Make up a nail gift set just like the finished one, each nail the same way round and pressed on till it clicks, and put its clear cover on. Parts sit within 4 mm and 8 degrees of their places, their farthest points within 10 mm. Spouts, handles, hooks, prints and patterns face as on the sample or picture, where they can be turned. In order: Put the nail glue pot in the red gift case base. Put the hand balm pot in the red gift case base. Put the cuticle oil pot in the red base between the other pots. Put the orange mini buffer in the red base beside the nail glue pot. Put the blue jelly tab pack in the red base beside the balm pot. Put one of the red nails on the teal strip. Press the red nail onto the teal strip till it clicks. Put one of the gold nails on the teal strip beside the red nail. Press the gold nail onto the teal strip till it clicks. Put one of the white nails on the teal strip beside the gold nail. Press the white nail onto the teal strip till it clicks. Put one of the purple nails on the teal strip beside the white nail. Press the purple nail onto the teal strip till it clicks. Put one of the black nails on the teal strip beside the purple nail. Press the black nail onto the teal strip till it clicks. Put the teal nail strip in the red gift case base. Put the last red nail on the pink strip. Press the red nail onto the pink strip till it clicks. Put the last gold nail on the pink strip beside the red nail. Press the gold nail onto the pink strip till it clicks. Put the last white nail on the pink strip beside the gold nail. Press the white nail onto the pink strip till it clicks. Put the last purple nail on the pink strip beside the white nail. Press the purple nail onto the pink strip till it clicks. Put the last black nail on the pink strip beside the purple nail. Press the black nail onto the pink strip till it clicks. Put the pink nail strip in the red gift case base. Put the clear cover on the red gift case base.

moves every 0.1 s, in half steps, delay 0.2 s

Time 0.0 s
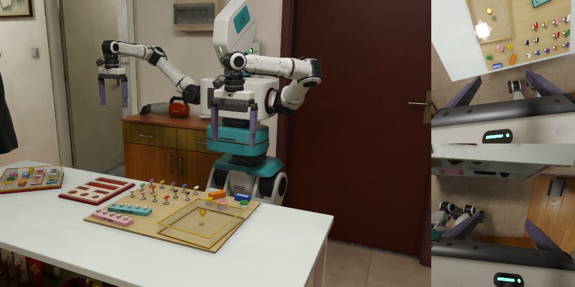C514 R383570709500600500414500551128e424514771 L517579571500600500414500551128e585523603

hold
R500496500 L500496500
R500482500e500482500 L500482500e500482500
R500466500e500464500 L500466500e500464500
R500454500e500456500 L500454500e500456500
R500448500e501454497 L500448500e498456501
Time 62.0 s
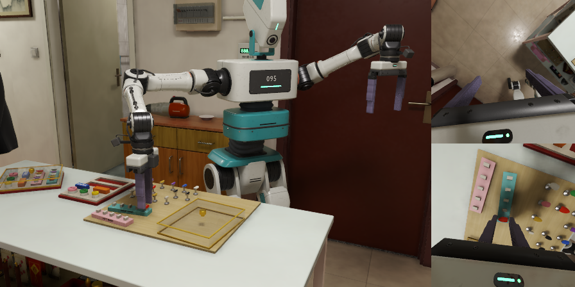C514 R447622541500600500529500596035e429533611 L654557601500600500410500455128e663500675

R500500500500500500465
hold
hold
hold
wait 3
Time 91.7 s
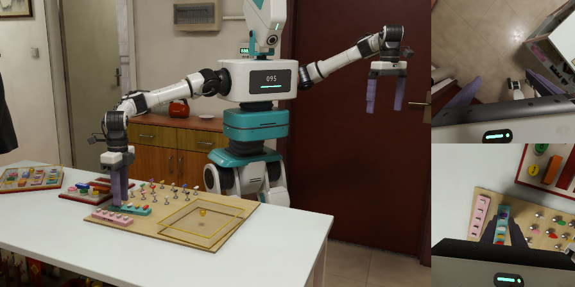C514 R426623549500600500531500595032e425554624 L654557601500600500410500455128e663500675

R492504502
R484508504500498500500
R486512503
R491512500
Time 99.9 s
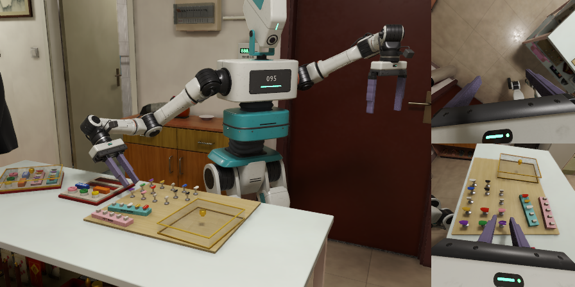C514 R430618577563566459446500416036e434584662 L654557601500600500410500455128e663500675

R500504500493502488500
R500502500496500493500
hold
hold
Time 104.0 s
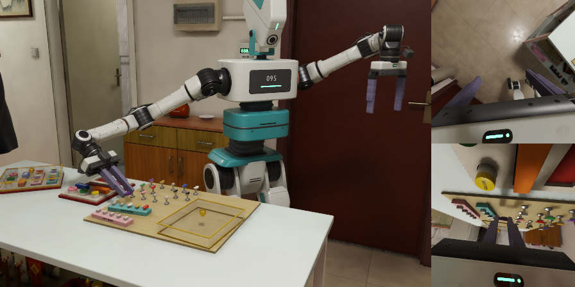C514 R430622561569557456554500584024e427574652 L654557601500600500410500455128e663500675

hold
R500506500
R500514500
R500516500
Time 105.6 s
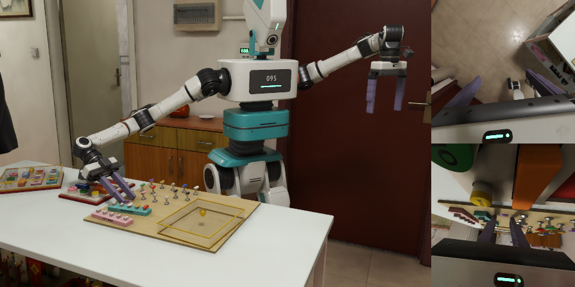C514 R430626562569557456554500584037e427575651 L654557601500600500410500455128e663500675

R498490501506500510500
R498490501510500515500
R498490501513500520500
R498488501515500524500
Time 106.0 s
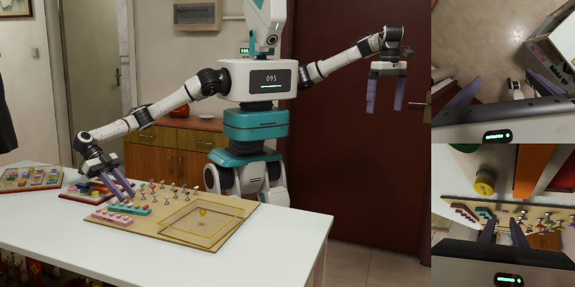C514 R429624562565564458554500584037e426573653 L654557601500600500410500455128e663500675

R497488502516500525500
R497488504517500527500e492482498
R497490502518500529500e497492490
R497492502519500531500e498498480
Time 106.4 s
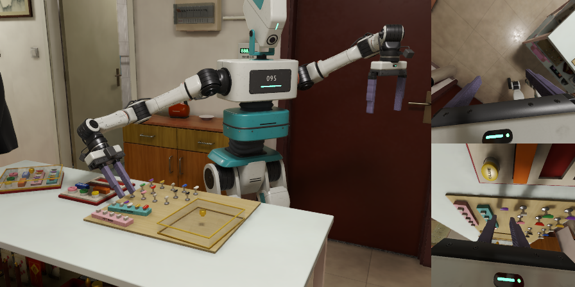C514 R429621562551580467554500584037e423567654 L654557601500600500410500455128e663500675

R497494502519500531500e500500475
R495496503519500531500
R495500503521500530500
R497502502520500528500e494478469
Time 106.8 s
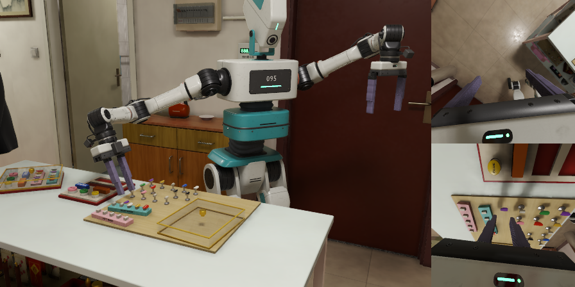C514 R428620563530593480554501584037e423565649 L654557601500600500410500455128e663500674

R497504502517500527500e500492468
R497504502515500524500
R495504503513500520500
R496504505511500517500
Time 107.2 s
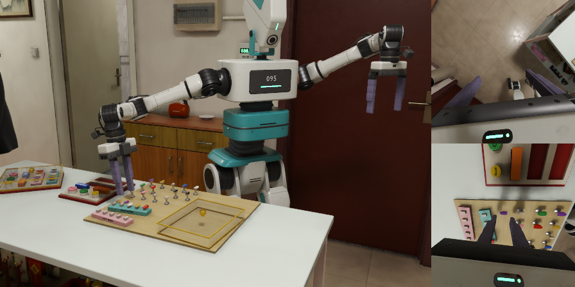C514 R427621563508599494555500584037e422561642 L654557601500600500410500455128e663500674

R499504503508500514500
hold
hold
hold
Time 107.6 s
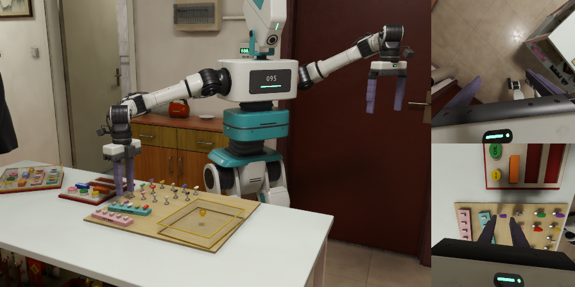C514 R427621564500600499555501584037e421558639 L654557601500600500410500455128e663500674

R499508498502488499500
R499518498502476499500
R501522497500476500500
R500524500500482500500
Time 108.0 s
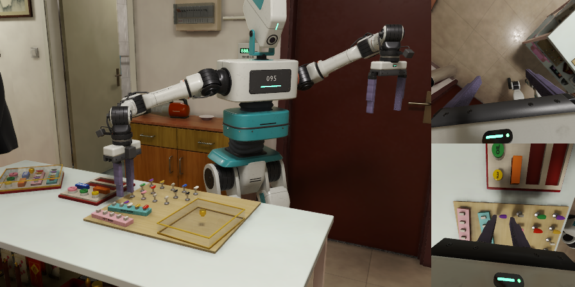C514 R426623563501600500547500588037e421558638 L654557601500600500410500455128e663500675

R500524500500490500500
R500522500
R500516500
R500510500
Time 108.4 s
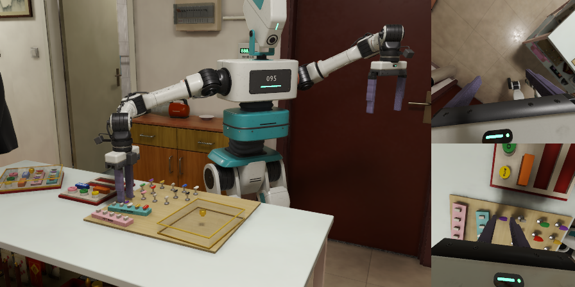C514 R426628563500600500539500592037e422558638 L654557601500600500410500455128e663500675

hold
R500502500
R500500500498500501484
hold
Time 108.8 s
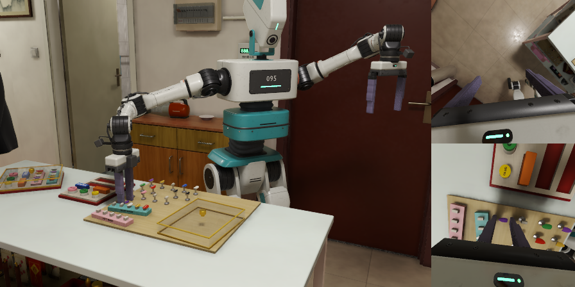C514 R426630563500600500539500592037e422558638 L654557601500600500410500455128e663500675

hold
hold
hold
hold
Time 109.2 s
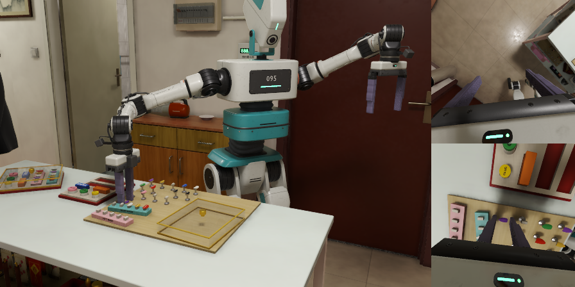C514 R426630563500600499539501592024e422559639 L654557601500600500410500455128e663500675

R500498500
R500488500500500500496
R502472499
R500444500
R500424496e497482490
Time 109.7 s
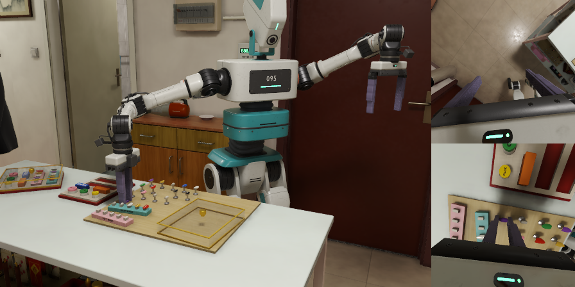C514 R426627563500600499539501592024e422559639 L654557601500600500410500455128e663500675

R500428468502494499500
R503450439502490499500
R503500432500488500500
R502542442500490500500
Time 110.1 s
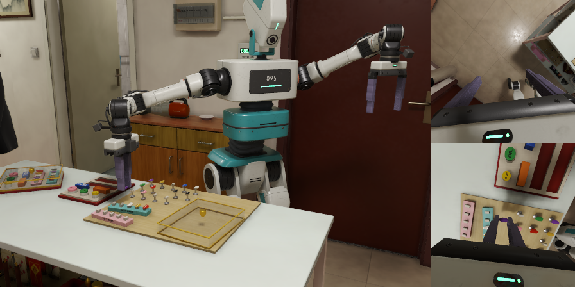C514 R426613559501600500537500593024e422552631 L654557601500600500410500455128e663500675

R498548464498494501500
R498534485
R501520497
hold
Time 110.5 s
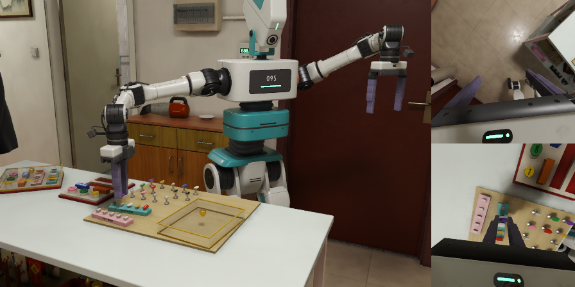C514 R427620548500600500531500595024e424546623 L654557601500600500410500455128e663500675

hold
hold
R500508500500500500509
R500514500
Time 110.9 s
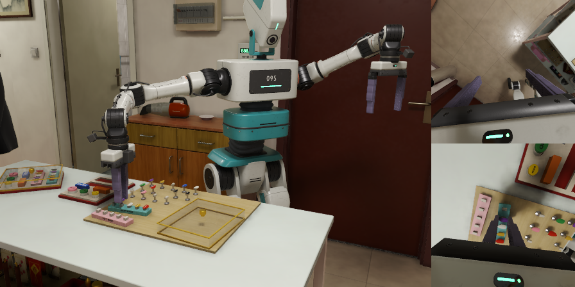C514 R427621548500600500531500595024e424546623 L654557601500600500410500455128e663500675

R500516500
R499514498
R500512500
R500512500500500500509
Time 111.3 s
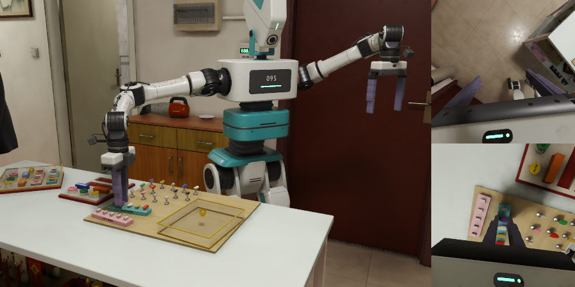C514 R427624548500600500531500595025e424545622 L654557601500600500410500455128e663500675

R500512500500500500509
R498504501500500500510
R498500501500500500507
hold
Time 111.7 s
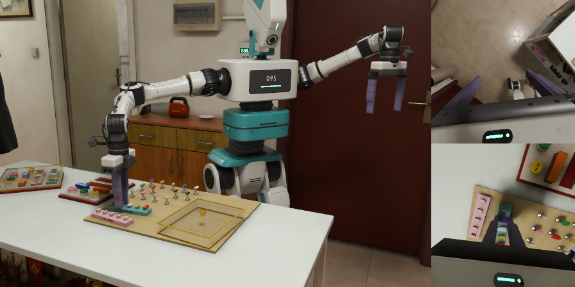C514 R427626548500600500531500595035e424546622 L654557601500600500410500455128e663500675

R500494500
R500488500
R500484500
R500484500
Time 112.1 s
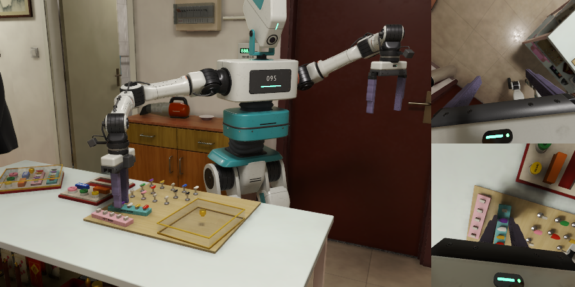C514 R427624548500600500531500595032e424546623 L654557601500600500410500455128e663500675

R500490500
hold
hold
hold
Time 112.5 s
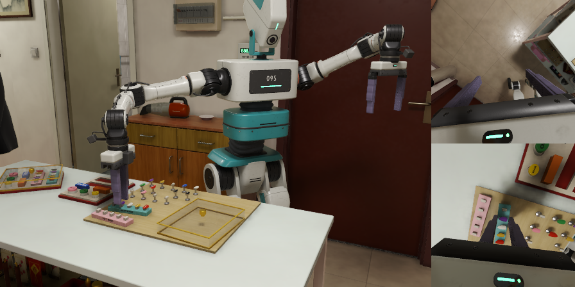C514 R427622548500600500531500595032e424546623 L654557601500600500410500455128e663500675

R500500500500500500468
hold
hold
hold
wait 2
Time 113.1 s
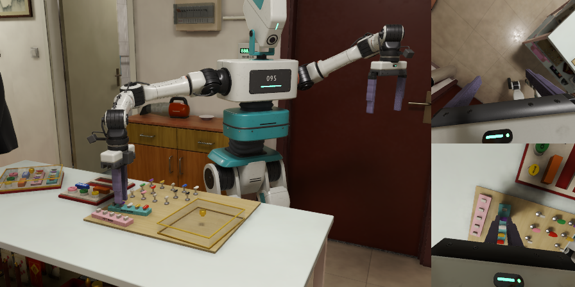C514 R427622548500600500531500595000e424546623 L654557601500600500410500455128e663500675

R500502500
R500506500
R500508500
hold
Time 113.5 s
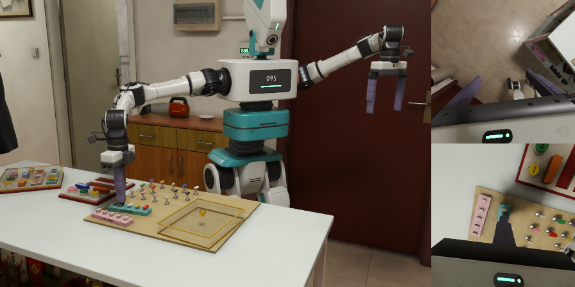C514 R427623548500600500531500595000e424546623 L654557601500600500410500455128e663500675

R500502500
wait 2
R500512500
R500522500
R501534502
